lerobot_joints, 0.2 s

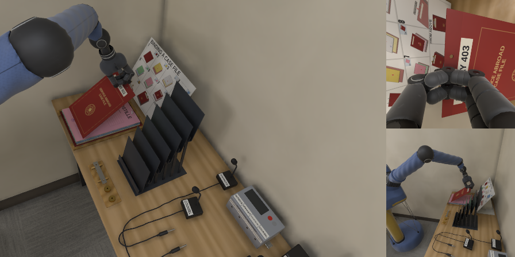R joints -28 125 10 93 -62 8 -9, 731 -787 181, 18 -31 -93, -50 79 -36, 0, tips 0 3 161, 15 -26 119, -15 -26 118. Torso joints 576. Base. Camera -248 -946 1014, 67 -13 -73, -1 -98 18
{"j1.pos": -28.1, "j2.pos": 125.3, "j3.pos": 9.8, "j4.pos": 93.3, "j5.pos": -62.2, "j6.pos": 8.0, "j7.pos": -9.2, "grip.pos": 0, "thumb_x.pos": 0.0, "thumb_y.pos": 3.3, "thumb_z.pos": 161.2, "index_x.pos": 15.2, "index_y.pos": -26.1, "index_z.pos": 118.6, "middle_x.pos": -15.2, "middle_y.pos": -26.0, "middle_z.pos": 118.2, "t1.pos": 575.8, "forward.pos": 0.0, "left.pos": 0.0, "turn_left.pos": 0.0}

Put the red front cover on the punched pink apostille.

{"j1.pos": -34.3, "j2.pos": 125.1, "j3.pos": 11.3, "j4.pos": 85.6, "j5.pos": -60.9, "j6.pos": 18.3, "j7.pos": -14.3, "grip.pos": 0, "thumb_x.pos": 0.0, "thumb_y.pos": 16.0, "thumb_z.pos": 150.8, "index_x.pos": 15.2, "index_y.pos": -27.8, "index_z.pos": 119.5, "middle_x.pos": -15.2, "middle_y.pos": -27.9, "middle_z.pos": 118.3, "t1.pos": 575.8, "forward.pos": 0.0, "left.pos": 0.0, "turn_left.pos": 0.0}
